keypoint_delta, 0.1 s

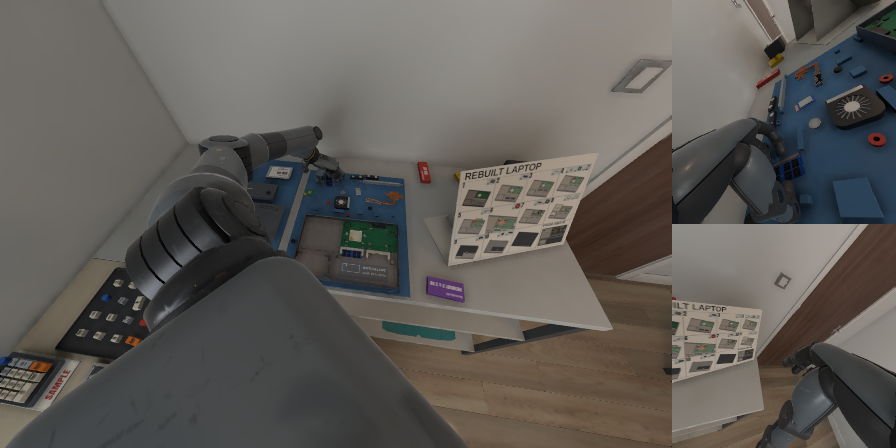R 555 232 109, 0 100 0, 74 0 68, 96, tips 17 -13 122, 29 106 123, 6 107 125, -18 107 121. L -24 657 681, 2 100 1, -96 2 -28, 22, tips 17 -20 107, 26 -73 109, 6 -44 75, -13 -40 66. Base. Head 48 55. Camera 662, 0 82 58, 100 0 0

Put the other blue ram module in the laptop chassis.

R500500501 L500503500504500500496500497t500498501i500502500m500500500r500500500 B500500500 E500500
